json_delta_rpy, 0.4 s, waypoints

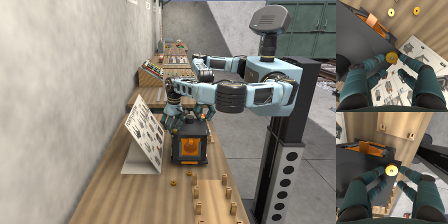R 332 3 195, -2 8 -100, -97 -24 0, 28, tips 18 -22 131, 19 22 131, -19 20 131, -19 -20 131. L 497 120 197, 5 -6 -100, 77 64 0, 29, tips 18 23 131, 19 -22 131, -19 -21 131, -19 21 131. Base. Camera 492 1059 676, 2 -92 -39, -100 -2 0

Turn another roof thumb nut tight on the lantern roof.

{"right": {"position": {"x": -13.0, "y": -13.5, "z": 0.4}, "rotation": {"roll": 0.0, "pitch": 0.1, "yaw": 63.5}, "thumb": {"thumb_x": 0.0, "thumb_y": -0.3, "thumb_z": 0.1}, "index": {"index_x": 0.0, "index_y": -0.8, "index_z": 0.1}, "middle": {"middle_x": 0.0, "middle_y": 2.2, "middle_z": 0.5}, "ring": {"ring_x": 0.0, "ring_y": -1.6, "ring_z": 0.4}}, "left": {"position": {"x": 6.3, "y": 17.7, "z": -0.1}, "rotation": {"roll": 0.0, "pitch": 0.2, "yaw": 63.0}, "grip": 0.25, "thumb": {"thumb_x": -0.1, "thumb_y": 0.0, "thumb_z": 0.1}, "index": {"index_x": 0.0, "index_y": -0.1, "index_z": -0.1}, "middle": {"middle_x": 0.0, "middle_y": -1.3, "middle_z": 0.1}, "ring": {"ring_x": 0.0, "ring_y": 1.4, "ring_z": 0.1}}, "base": {"forward": 0.0, "left": 0.2, "turn_left": 0.0}}
